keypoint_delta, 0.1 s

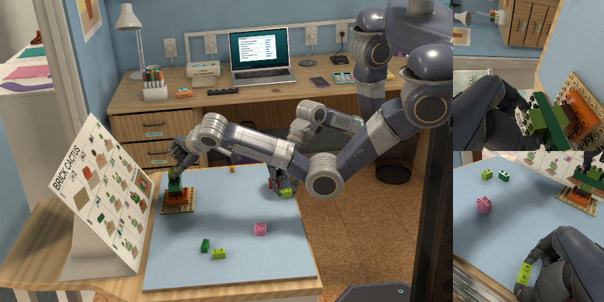R 111 739 1182, 8 92 -37, -98 0 -22, 16, tips 15 25 124, 16 66 125, 7 45 63, -10 42 56, -22 42 51. L -197 664 1200, -64 77 -2, 2 -1 -100, 16, tips 14 -25 124, 15 -67 126, 6 -45 63, -10 -43 56, -22 -42 51. Base. Camera 1606, -4 45 89, 100 8 0

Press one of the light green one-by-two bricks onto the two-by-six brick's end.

R480482504483499496513499503t502511498i502488497m500500500r500501500l500500500 L500490500499500495499500504t500503500i500497500m500500501r500500501l500500500 B500500500
